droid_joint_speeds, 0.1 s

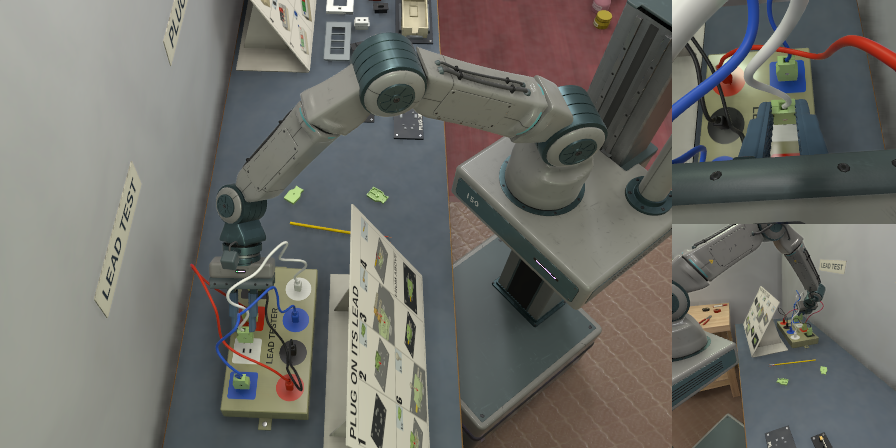R joints 26 55 1 87 65 49 -127, 682 -122 129, 44 55 -71, 79 -62 0, 20. Torso joints 598. Base. Camera 844 381 1238, -32 -44 -84, -80 60 -1

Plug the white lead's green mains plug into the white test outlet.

[-0.01, 0.09, 0.03, -0.03, 0.04, -0.05, -0.06, 0.99, 0.000, 0.000, 0.000, 0.00]
